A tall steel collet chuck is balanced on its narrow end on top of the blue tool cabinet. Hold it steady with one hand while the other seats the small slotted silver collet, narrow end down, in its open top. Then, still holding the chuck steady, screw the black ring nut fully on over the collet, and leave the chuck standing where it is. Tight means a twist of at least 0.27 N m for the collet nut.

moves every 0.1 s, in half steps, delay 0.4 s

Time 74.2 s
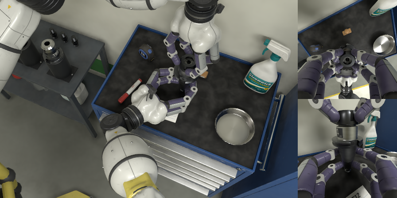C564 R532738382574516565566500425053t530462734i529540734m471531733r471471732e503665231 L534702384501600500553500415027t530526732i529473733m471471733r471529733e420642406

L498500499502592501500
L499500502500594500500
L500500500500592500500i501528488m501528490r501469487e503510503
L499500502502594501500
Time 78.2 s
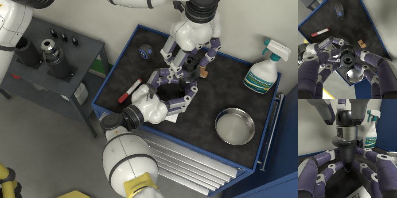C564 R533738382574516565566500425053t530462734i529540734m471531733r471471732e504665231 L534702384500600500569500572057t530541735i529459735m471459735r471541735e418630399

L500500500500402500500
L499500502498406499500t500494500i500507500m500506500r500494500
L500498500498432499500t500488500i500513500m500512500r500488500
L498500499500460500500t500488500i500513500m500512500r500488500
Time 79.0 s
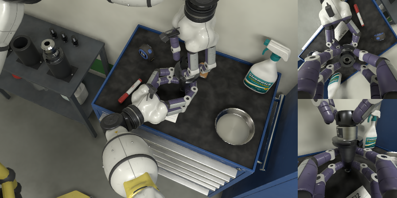C564 R533738382574516565566500425053t530462734i529540734m471531733r471471732e504665231 L534702384500600500456500590035t530530735i529469735m471468735r471532735e417622394

L500498500500504500500t500487495i500521492m500522492r500478492
L500496500500506500500t500486494i500523491m500524491r500476491
Ri501458484m501471489r501529488 L500496500500516500500t499484494i500526490m500527490r500473490
Ri501458484m501471489r501529488 L498496499500532500500t499489496i500519493m500520493r500480493
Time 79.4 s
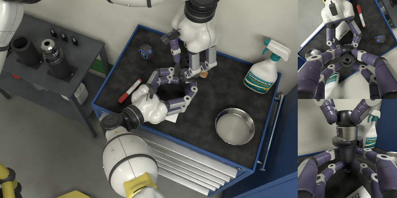C564 R533738382574516565566500425053t530462734i529540734m471531733r471471732e504665231 L534702384500600500457500590029t530527733i529473733m471470734r471529734e417623394

Ri501458484m501471489r501529488 L498496499500560500500t499488495i500521492m500521492r500479492
Ri501458484m501471489r501529488 L500496500500584500500t499484494i500526490m500526490r500473490
Ri501458484m501471489r501529488 L500496500500596500500t499482493i500529488m500529488r500470488
Ri501458484m501471489r501529488 L500496500500596500500
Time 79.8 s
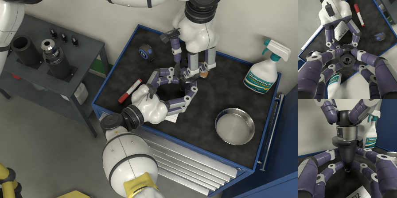C564 R533738382574516565566500425053t530462734i529540734m471531733r471471732e504665231 L534702384500600500469500595028t530527733i529473733m471471734r471529733e417624395

Ri501458484m501471489r501529488 L498496499500592500500m500529488
Ri501458484m501471489r501529488 L498496499500594500500e504516511
Ri501458484m501471489r501529488 L498498499500594500500
Ri501458484m501471489r501529488 L498498499500596500500
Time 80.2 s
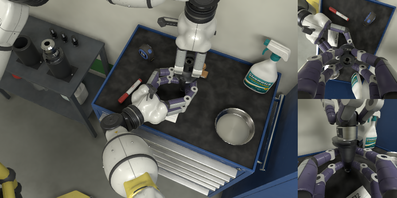C564 R533738382574516565566500425053t530462734i529540734m471531733r471471732e504665231 L534702384500600500537500593028t531526733i529473733m471471733r471529733e418629399

Ri501458484m501471489r501529488 L500498500499594502500
Ri501458484m501471489r501529488 L500498500499592502500e505516507
Ri501458484m501471489r501529488 L498498499499594502500
Ri501458484m501471489r501529488 L497498497500596500500
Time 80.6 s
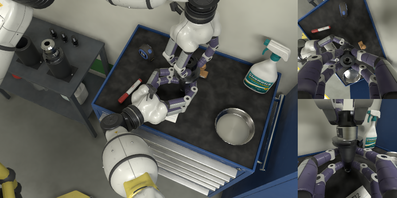C564 R533738382575516565566500425053t530462734i529540734m471531733r471471732e504665231 L534703384500600501590499544028t531526733i529473733m471472733r471529733e418633402

Ri501458484m501471489r501529488 L498498499500596500500
Ri501458484m501471489r501529488 L498498499499594502500e506514505
Ri501458484m501471489r501529488 L498498499499594502500
Ri501458484m501471489r501529488 L497498500499592502500
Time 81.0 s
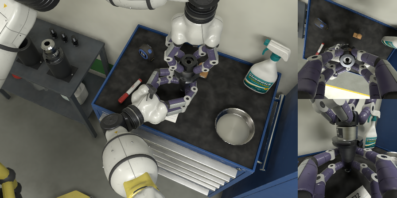C564 R533738382575516565566500425053t530462734i529540734m471531733r471471732e504665231 L534703384501600501596500472028t531526733i529473733m471472733r471529733e419638404

Ri501458484m501471489r501529488 L499498502499596502500
Ri501458484m501471489r501529488 L500498500500596503500e506512500
Ri501458484m501471489r501529488 L498498499502594501500
Ri501458484m501471489r501529488 L498498499502588501500
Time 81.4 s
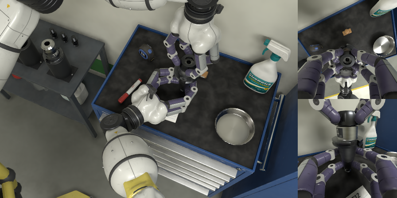C564 R532738382575516565566500425053t530462734i529540734m471531733r471471732e504665231 L534703384501600500553500415028t531526733i529473733m471472733r471529733e420641406

Ri501458484m501471489r501529488 L497498500500586503500
Ri501458484m501471489r501529488 L500498500500576503500
Ri501458484m501471489r501529488 L500498500502564501500e504504498
Ri501458484m501471489r501530488 L497498500502550501500
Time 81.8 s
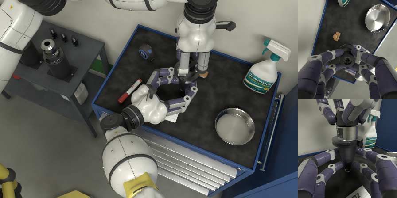C564 R532738382575516565566500425053t530462734i529540734m471531733r471471732e503665231 L534703384501600500475500403028t531526733i529473733m471472733r471529733e421645407

Ri501458484m501471490r501529488 L498498499502538501500
Ri501458484m501471489r501529488 L500498500502526501500t497482493i501528489m501527489r501470488
Ri501458485m501471490r501530488 L500498500502516501500i501529489m501527489r501470488
Ri501459485m501472490r501530488 L497498500500510500500i501529489m501526489r501470488
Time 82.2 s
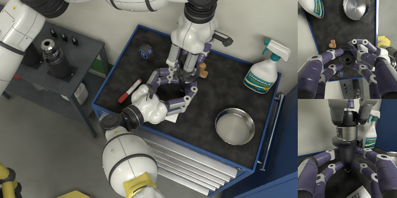C564 R532738382575516564565500424053t530462734i529540734m471531733r471471732e503665232 L534703384501600500435500424027t532526733i529473733m471473733r471529733e422647408

Ri501459485m501472490r501530488 Lt497483493i502529488m502526489r502470488
Ri501459485m501472490r501530487 Li502529488m502526489r502470488
Ri501459485m501472490r501530487 Li502529488m502526489r502470488
Ri501459485m501472490r501530487 Lt498488495i501521492m501519492r501479492
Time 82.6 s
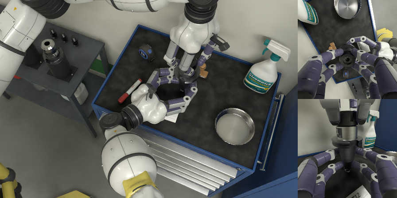C564 R533738382576516563564500423053t530461734i529539733m471531733r471471732e503665232 L534703384501600500429500429027t532525733i529473733m471473733r471529733e422648408

Ri501459485m501472490r501530487 Lt499496499i500506498m500506498r500494498
Ri501459485m501472490r501530487 Lt500501500i500499500m500499500r500501500
Ri501459485m501472490r501530487 Lt500504500i500497500m500497500r500503500
Ri501459485m501472490r501530487 L500500500t499506500i500495500m500495500r500505500
Ri501459485m501472490r501530488 Lt498513500i500489500m500488500r500511500
Ri501459485m501472490r501530488 Lt498513501i500488501m500487501r500509501
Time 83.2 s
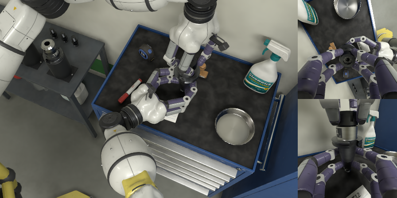C564 R533738382576516563564500423053t530462734i529540733m471531733r471471732e503665233 L534703384501600500429500430030t532527733i529471734m471472733r471530734e422648408

Ri501459485m501472490r501530488 Lt498507501i500491501m500491501
Ri501459485m501472490r501530488 Li500498501m500498501
Ri501459485m501472490r501530488 Li500501500
Ri501459485m501472490r501530488 L500498500t500508500i500493500m500493500r500508500
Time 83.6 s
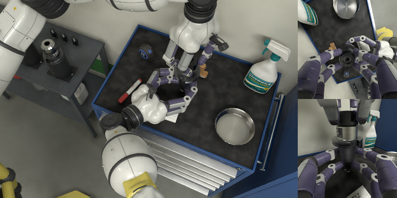C564 R533738382575516564565500424053t530462734i529540734m471531733r471471732e503665232 L534702384501600500428500431048t531537733i529463734m471464734r471538734e422648408

Ri501459485m501472490r501530488 L500486500t500520500i500481500m500480500r500520500
Rt500522493i501470491m501480494r501521493 L498470499t500520500i500480500m500479500r500521500
Rt500507498i500491498m500494498r500506498 L495446496t500513500m500486500
Rt500499500i500501500m500501500r500499500 L492428491
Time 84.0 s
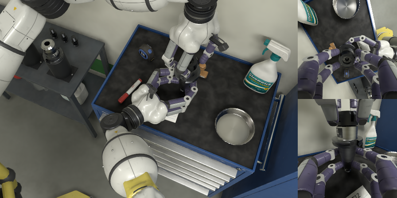C564 R533738382575517564565500424053t530462734i529540734m471531733r471471732e503665232 L534702384500600500428500431060t529542734i529457735m471458735r471542735e422648408

Rt500497500i500503500m500503500r500497500 L485418484502500501500e495450472
Rt500495500i500504500m500506500r500494500 L477420477e482434469
Rt500482500i500518500m500523501r500475501 L473434476e482446479
Rt500478500i500525500m500531501r500469502 L476454479e485468490
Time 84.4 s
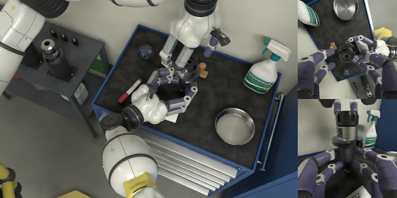C564 R532738382575516564565500424057t530460735i529542734m471533733r471469732e503665232 L533689382501600499428500431099t529562734i529438735m471438735r471562735e422643405

Rt500484500i500516500m500523501r500476502 L485472487e488478492
L491484492e492482491
Ri500499500m500502500 L495492496
hold
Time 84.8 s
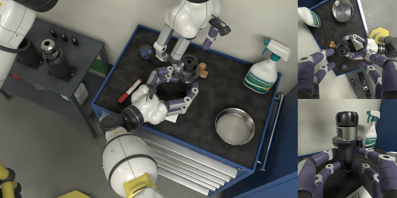C564 R533738382574516565566500425096t530440735i529562735m471558734r471444734e504665231 L528676378501600501428501431099t529562734i529438735m471438735r471563735e419632401

hold
Rr500499500
R498498499
R492498493
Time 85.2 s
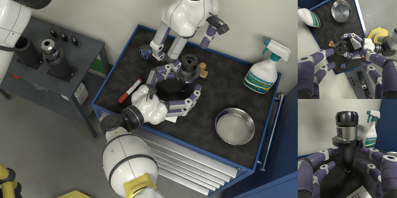C564 R533738382574516565566500425100t530438735i529563734m471563734r471438735e504665231 L527675377500600500428500431099t529562734i529438735m471438735r471563735e418630399

R483498483 L500500500
R471494467499498502500
R461488453497494503500
R460482439495488503500
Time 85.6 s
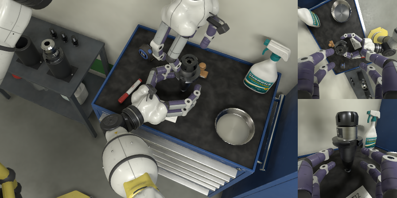C564 R531737381574516565566500425100t530438735i529563734m471563734r471438735e504665231 L527675377500600500428500431099t529562734i529438735m471438735r471563735e418630399

R467476426493484505500
R483468422493484508500
R499464419493482508500
R513462427492482506500
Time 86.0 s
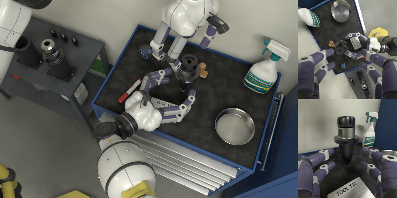C564 R523734370570518569571499429100t530438735i529563734m471563734r471437735e507658223 L527675377500600500428500431099t529562734i529438735m471438735r471563735e418630399

R521464436492484506500
R521468449495488506500
R519474460495492506500
R511484475496494505500
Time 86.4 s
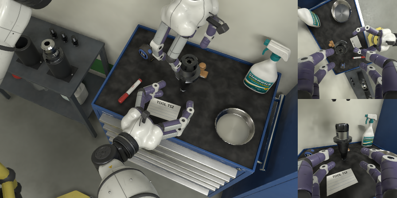C564 R523727354559525577579499439100t530437735i529563734m471563734r471437735e515646201 L527675377500600500428500431099t529562734i529438735m471438735r471563735e417630400

R506490487
hold
R501500498
R500500500498500499500
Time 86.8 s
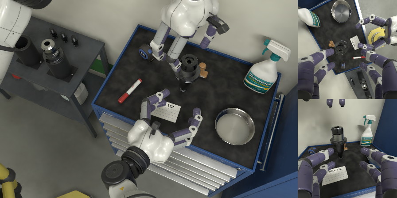C564 R525723346554529579583500444100t530437735i529563734m471563734r471437735e517639185 L527675377500600500428500431099t529562734i529438735m471438735r471563735e418630400

hold
R500500500500500500500
hold
hold
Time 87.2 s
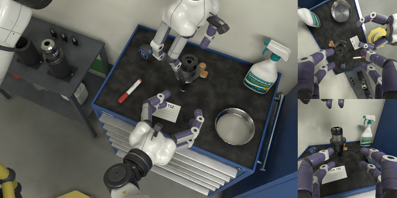C564 R526722346553529579583500444100t530437735i529563734m471563734r471437735e517638184 L527675377500600500428500431099t529562734i529438735m471438735r471563735e418630399

hold
hold
hold
hold
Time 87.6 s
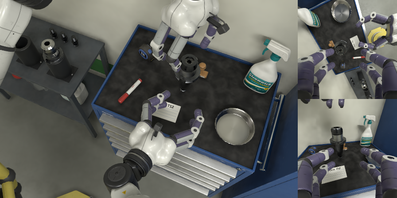C564 R526722345553529579583500444100t530437735i529563734m471563734r471437735e517638184 L527675377500600500428500431099t529562734i529438735m471438735r471563735e418630399

hold
hold
hold
hold
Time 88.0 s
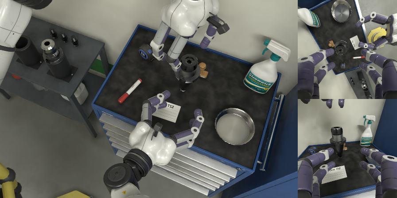C564 R526722345553529579583500444100t530437735i529563734m471563734r471437735e517638184 L527675377500600500428500431099t529562734i529438735m471438735r471563735e418630399

hold
hold
hold
hold
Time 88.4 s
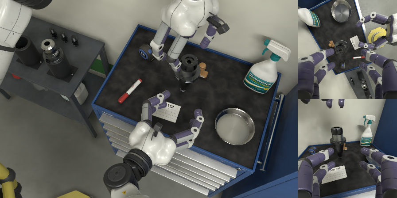C564 R526722346553529579583500444100t530437735i529563734m471563734r471437735e517638184 L527675377500600500428500431099t529562734i529438735m471438735r471563735e418630399

done
